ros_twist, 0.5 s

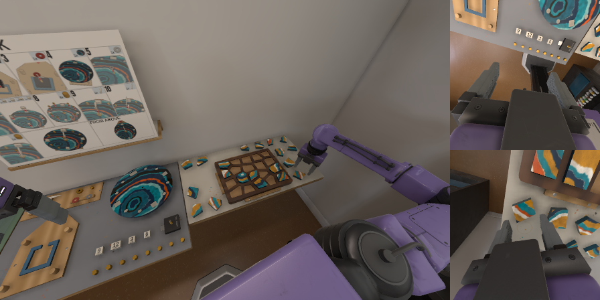R 349 -554 57, 0 0 -100, 94 34 0, 55. L 373 276 312, 0 0 -100, 0 -100 0, 94. Base. Camera 122 -34 631, 62 -30 -72, -43 -90 0

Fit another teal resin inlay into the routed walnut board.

right_twist: {linear: {x: 0.001, y: 0.000, z: -0.064}, angular: {x: 0.01, y: 0.02, z: 0.00}}
right_gripper: {position: 0.055}
left_twist: {linear: {x: 0.000, y: 0.000, z: 0.000}, angular: {x: 0.00, y: 0.00, z: 0.00}}
left_gripper: {position: 0.094}
cmd_vel: {linear: {x: 0.000, y: 0.000}, angular: {z: 0.000}}
